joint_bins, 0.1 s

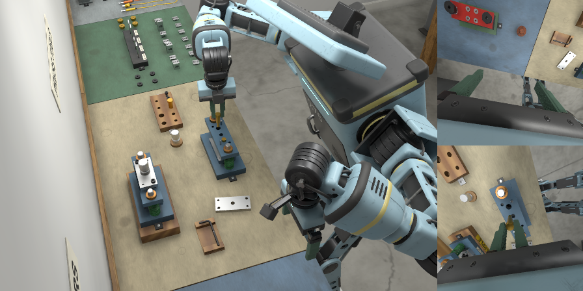R joints 123 44 -89 123 -77 93 0, 384 -167 1067, 0 -1 -100, -98 19 0, 17. L joints 145 72 -93 109 112 -115 42, 376 399 1204, 0 0 -100, 0 -100 0, 110. Torso joints 458. Base. Camera 679 897 2060, -18 -67 -72, -95 30 -4

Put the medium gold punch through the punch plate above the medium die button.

126 127 127 129 126 127 129 1 128 128 128 128 128 128 128 255 128 128 128 128
